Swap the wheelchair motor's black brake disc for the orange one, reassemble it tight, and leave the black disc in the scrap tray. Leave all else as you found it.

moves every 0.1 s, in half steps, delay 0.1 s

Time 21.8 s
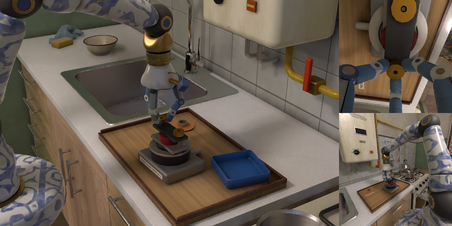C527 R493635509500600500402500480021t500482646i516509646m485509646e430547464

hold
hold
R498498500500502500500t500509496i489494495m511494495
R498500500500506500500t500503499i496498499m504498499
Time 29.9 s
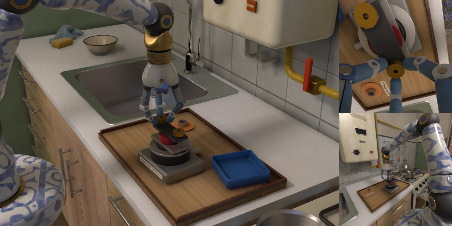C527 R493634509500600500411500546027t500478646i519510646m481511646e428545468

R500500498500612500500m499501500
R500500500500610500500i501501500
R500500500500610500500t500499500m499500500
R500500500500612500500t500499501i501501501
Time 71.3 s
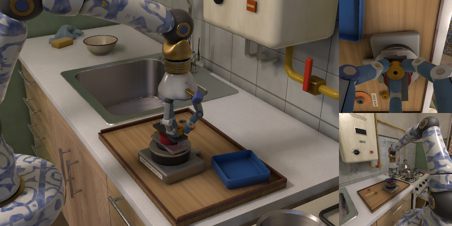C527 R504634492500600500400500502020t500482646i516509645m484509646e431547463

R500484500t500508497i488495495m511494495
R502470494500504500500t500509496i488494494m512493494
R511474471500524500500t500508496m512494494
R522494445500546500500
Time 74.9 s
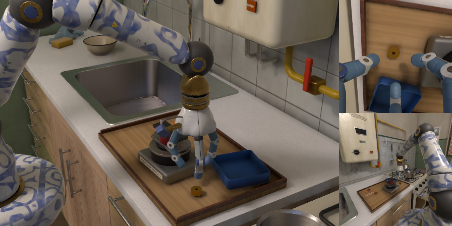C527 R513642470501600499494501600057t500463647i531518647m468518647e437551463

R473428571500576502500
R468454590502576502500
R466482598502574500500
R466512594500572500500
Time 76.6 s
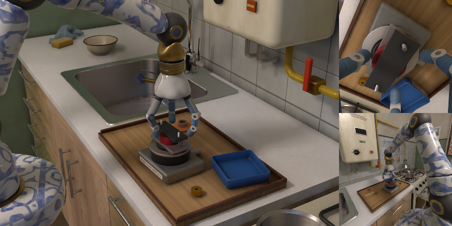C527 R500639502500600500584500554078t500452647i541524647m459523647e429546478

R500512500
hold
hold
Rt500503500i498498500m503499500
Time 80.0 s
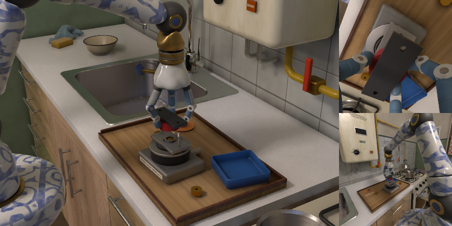C527 R500630503500600500584500554044t500458646i520512646m480512646e426544478

R445480565
R437516573
R439542571
R443562563
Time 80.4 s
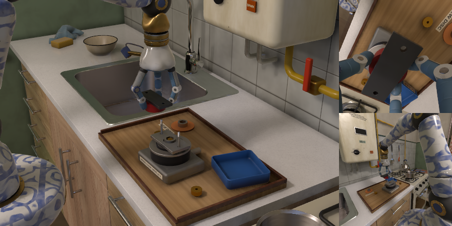C527 R491624512500600500585500553044t500458646i520512646m480512646e419542480

R448570556
R454578552
R460580546
R468580535500500502500
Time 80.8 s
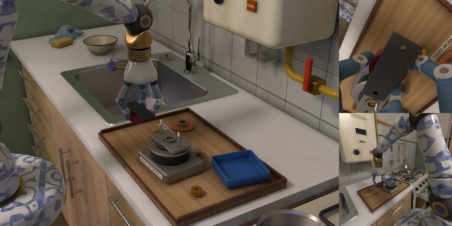C527 R479640526500600499585501553044t500458646i520512646m480512646e420543484

R477574523i477484486m523481485
R489556513
R496538504
R498524500
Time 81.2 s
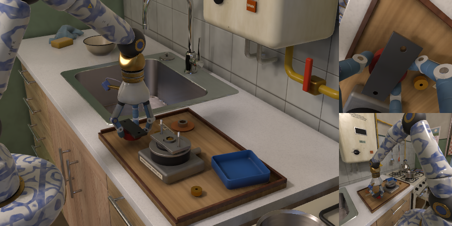C527 R474656532499600499585501553044t500457646i520512646m479512646e426546489

R500520498t500518496i483488490m518486490
Rt500506499i494496497m506495497
Rt500499500i501500500m499500500
Rt500499500i501500500m499500500
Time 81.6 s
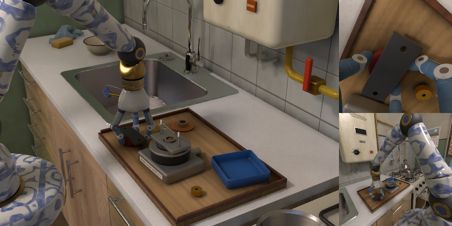C527 R474661532499600499585501553045t500457646i520512646m479512646e428547490

Rt500499500i501501500m499501500
Rt500498500i501501500m498501500
Rt500495500i506503500m494503500
Rt500489500i516509500m484509500
Rt500491500i518510500m483510500
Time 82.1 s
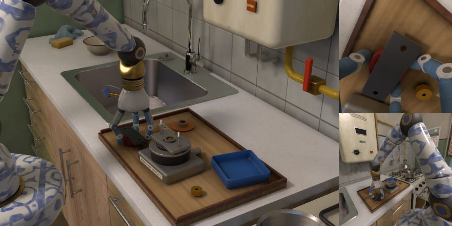C527 R474661532499600499585501553056t500452646i525515646m474515647e428547490

Rt500496500m487507500
Rt500501500
Rt500504500
Rt500504500
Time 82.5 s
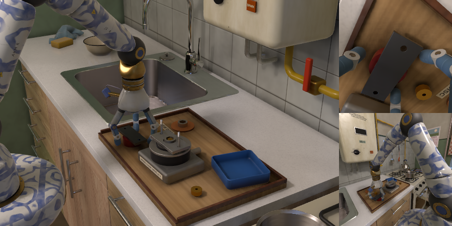C527 R474661532499600499585501553083t500446647i541523646m459523647e428547490

Rt500505500
Rt500504500
Rt500503500
hold
R500498500
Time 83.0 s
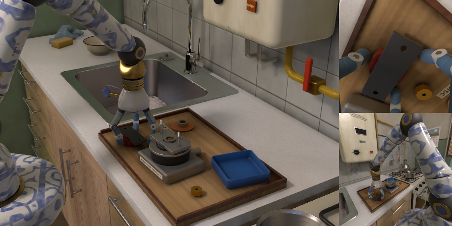C527 R474661532499600499585501553079t500452647i541524646m459524647e428547490

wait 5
R500500500
hold
hold
R500482500
R502460498t500498500i503502500m497502500
R517438481500488498500t500492500i508504500m492505500
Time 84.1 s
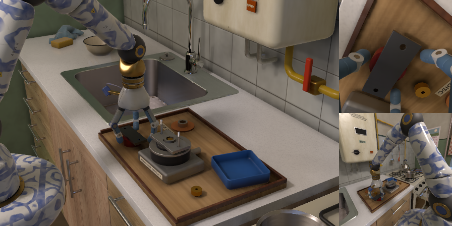C527 R474658532499600499585501553079t500452647i541524646m459524647e427547489

R534426464502472496500t500487500i512507500m488507500
R550420452502454496500t500483500i514508500m486508500
R554420446502444494500t500482500i515509500m485509500
R557426441502440494500i511507500
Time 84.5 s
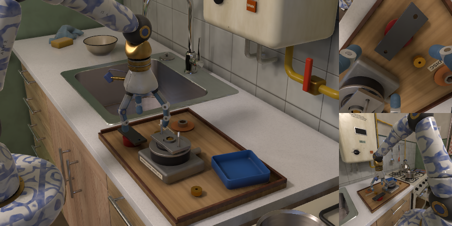C527 R481643524502600501569498572110t500436647i555531647m445531647e422543483

R561432437502438492500
R567442433500438492500
R569460431500438490500
R557504441498440490500
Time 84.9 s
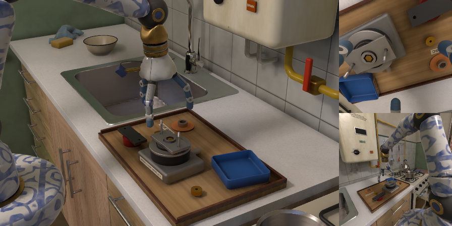C527 R495629511506600504531494595130t500427647i563537647m437536647e420542477

R544542454498444490500
R525554475498460494500
R510544490500478496500
R500524498
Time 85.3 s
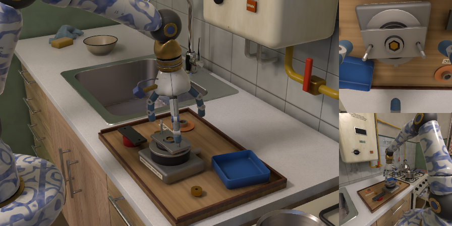C527 R503637503509599506497494600130t500427647i563537647m437536647e426544474

R498510500500498498500
hold
hold
R500508500
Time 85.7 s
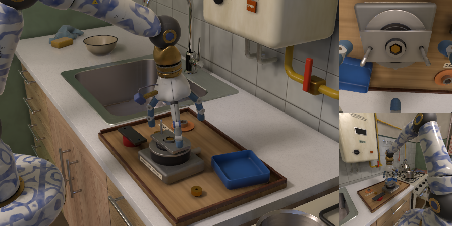C527 R503639503510599507495494600130t500427647i563537647m437536647e427544473

R500516500500498500500
R500522500
R498524500
R498522500
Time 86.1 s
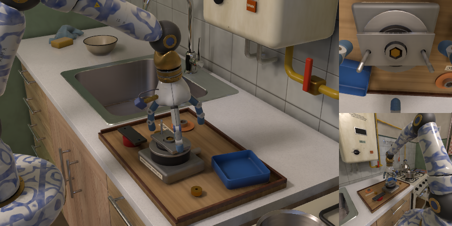C527 R503642503510599507494494600130t500427647i563537647m437536647e428545473

R500518500
R500512500
R500504500
hold
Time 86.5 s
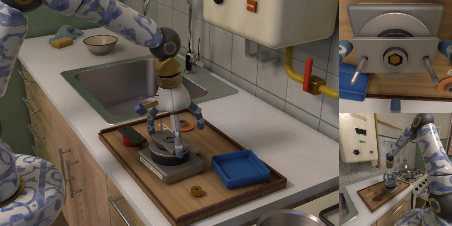C527 R503646503510599507494494600130t500427647i563537647m437536647e429546473

Rt500505500i498499500m501499500
Rt500510500i493496500m506496500
Rt500513500i490494500m509495500
R502500498i490494500m509495500
Rt500495500i502500500m509495499
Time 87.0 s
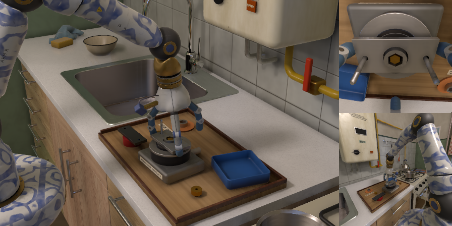C527 R503646503510599507494494600117t500434647i558534647m443533647e429546473

Rm509495499
Rm509494499
Rm511494500
Rm511494500
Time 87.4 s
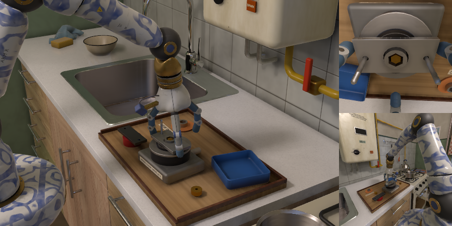C527 R503646503510599507494494600113t500429647i560535647m453527646e429546473

Rm511494500
Rm510494500
Rm510494500
Rm510494500
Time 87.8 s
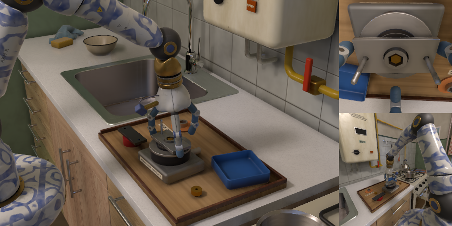C527 R503646503510599507494494600104t500429647i560535647m466520646e429546473

Rm510494500
Rm510494500
Rm510494500
Rm510494500
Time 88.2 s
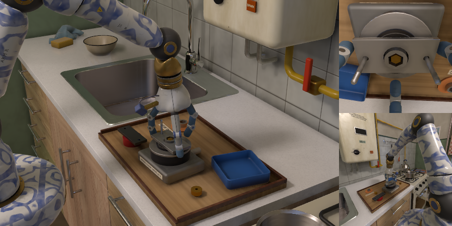C527 R503646503510599507494494600095t500429647i560535647m478513646e429546473

Rt500510501i496498501m502499499
Rt500520500i486492501m507496495
Rt500525499i478487501m513492491
Rt500523499i476484500m515491491
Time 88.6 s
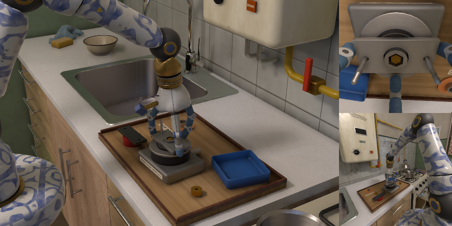C527 R503646503510599507494494600083t500435647i558535647m485508645e429546473

Ri476482500m510494495
Ri476481500m506497497
R500500502i478481500m505498498
R502500500
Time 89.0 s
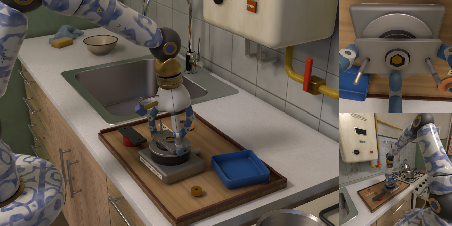C527 R503645503510599507494494600076t500438646i557536647m492504641e429546473

Ri480481500
R502500500
Ri480480500m506499497
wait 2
R502484500i480478500m506499498
R502468500
R502456502
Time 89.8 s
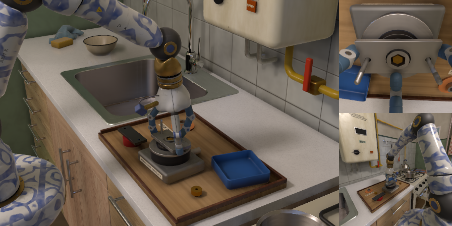C527 R503645502510599507494494600076t500439646i557536647m493505641e429546473

R502452502
R500448502i481478500m505500497
R498448504
R487448517
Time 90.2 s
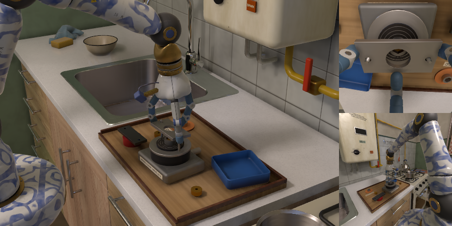C527 R503636502510599507495494600076t500439646i558536646m494506642e425544473

R471452533
R448466556m504499498
R431484573500500500500
R426504583502500500500
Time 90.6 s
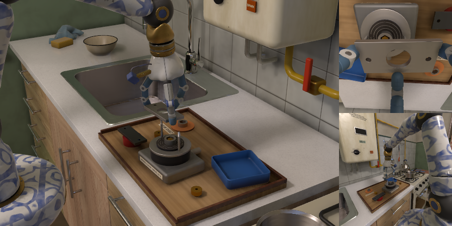C527 R497627509510599507494494600076t500439646i558536646m494507642e419541475

R426522581t501519499i481477500m503499498
R433546573502498500500
R443566563
R458580546502500500500t501519499m502499499
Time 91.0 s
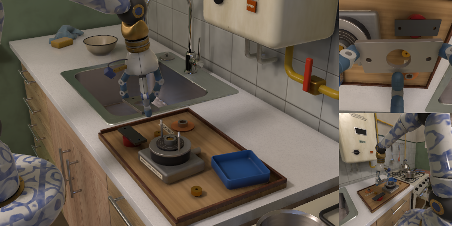C527 R482632526511599507494493600076t500440646i559536646m494507642e413540478

R473584527502500500500
R487570513
R494548504
R498522500
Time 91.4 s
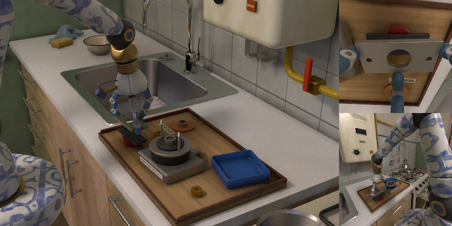C527 R476648533512599508494493600076t500440646i559536646m494508642e418542482

Rt501518500m501500500
R500498498
hold
R500498500502500500500
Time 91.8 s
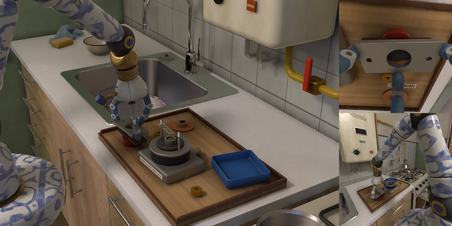C527 R476651533512599508494492600076t500440646i559536646m494508642e420542482

R500504498506502494500
R500510496507504488500
R500514496506504490500
R500514498t501514500i483486501
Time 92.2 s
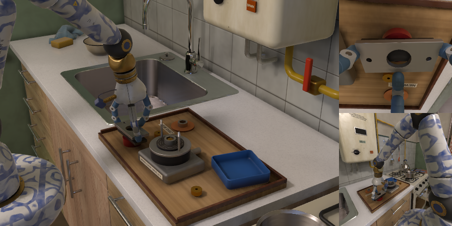C527 R476653532516598511495489599077t500440646i559536646m494508642e418542482

Rt500505500i495494501
Rt500499500i501500500m499500500
Rt500498500i502500500m499501500
Rt500498500i502500500m498501500
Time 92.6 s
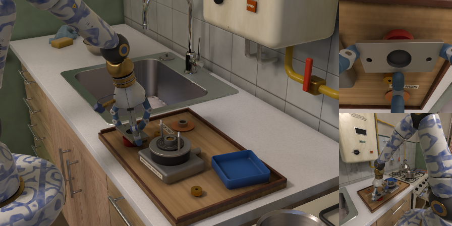C527 R476655532518598512495489599078t500439646i559538646m494508642e419542482

Rt500498500i502500500m497502500
Rt500496500i505501500m492504501
Rt500492500i510503500m479509503
Rt500489500m469514504
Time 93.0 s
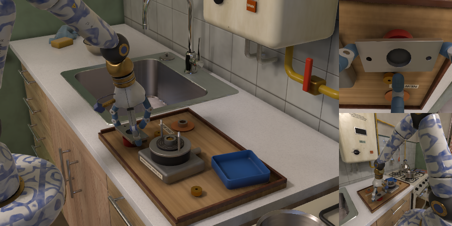C527 R476655532518598512495489599085t500436646i562538646m491510642e419542482

Rt500486500m464518503
Rt500491501i501500501m469516502
Rt500498500m475513500
Rt500503500m483509499
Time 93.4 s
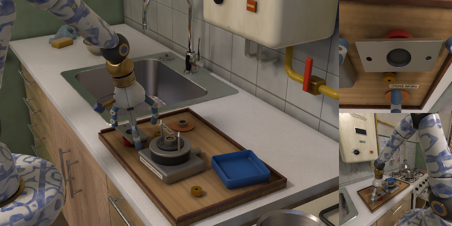C527 R476655532518598512495489599128t500420646i571541646m454528647e419542482

Rt500505500
Rt500504500
Rt500503500m498501500
R500498500
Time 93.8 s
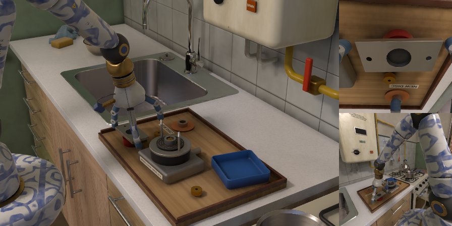C527 R476655532518598512495489599137t500426647i571541647m437537647e419542482

Ri499499500
Ri498498500
Ri497498500
Ri497498500
R500496500i496498500
R500482500i496498500
R500466496t500501500i499500500m502498500
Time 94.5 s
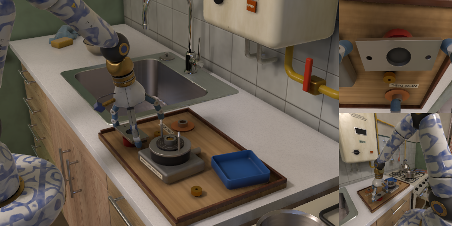C527 R476654532518598512495489599132t500427647i565538647m436537647e418542482

R507460486500500502500t500507500i496498500m507496500
R517460475498500504500t500511500i491495500m510494500
R525468467496500506500m510494500
R526474463494500506500t500507500i491495499m510494500
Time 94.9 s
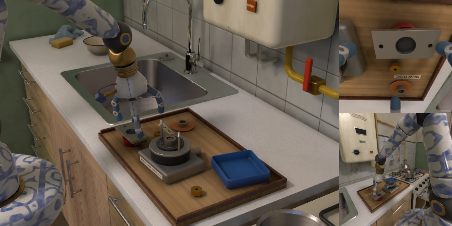C527 R478646529516598511495489599115t500435647i559534647m444532647e414540480

R528478461494500508500t500504500i491495499m510494500
R530480461494498508500t500505500i490494500m510494500
R532482459494498508500t500506500i489494500m510494500
R530482457494500506500t500508500i489494500m511494500
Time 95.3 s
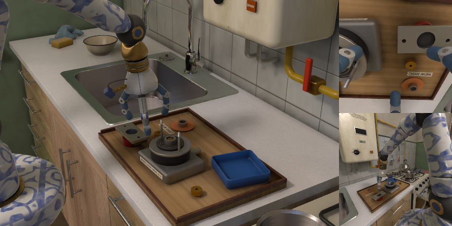C527 R484641520511599508495493600093t500442647i548528647m456525647e416541478

R530484457494500506500t500508500i490494500m511494500
R530486457494498508500t500508500i490494500m511494500
R532488457494498508500t500508500i490494500m511494500
R530490457494500506500t500511500i490494500m511494500
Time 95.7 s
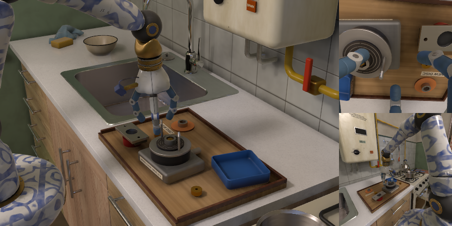C527 R490638511505600504495496600068t500452647i535521647m469518647e420542476

R530490457494500506500t500512500i490494500m505497500
R528494459494500506500t500512500i491495500m505497500
R524502465496500504500t500512500i496497500e523512487
R517508475t500502499i498499499m503498499
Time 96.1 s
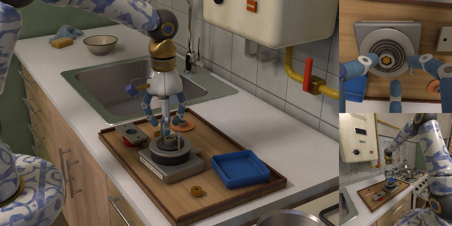C527 R496637502500600501495499600043t500466647i524514647m477514647e425544474

R507508488t500506498i491495497m509495497
Rt500505500i498499500m499500500
R500500500t500503501i500500501m498501501
Rt500502501
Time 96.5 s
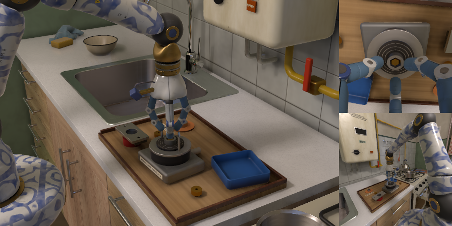C527 R498638500500600500495500600032t500473646i520511646m481511646e428545473

R500500500
R502508500
R502516500t500501500
R500522500498502500500
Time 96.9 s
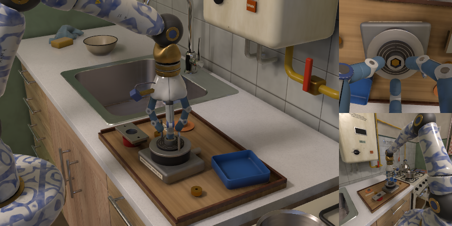C527 R498639500500600500495500600035t500474647i522512647m478512647e428545473

R500524502
R500524502500500500500
R500520500
hold
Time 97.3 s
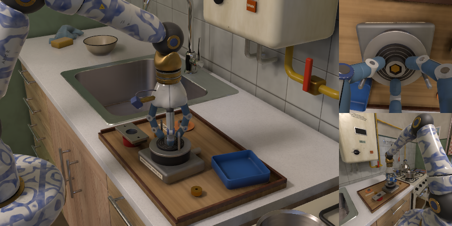C527 R498644500500600500495500600034t500475647i522512647m478512647e430546473

hold
hold
R500500500t500506500i495497500m505497500
Rt500511500i490494500m510494500
Ri492495500m508495500
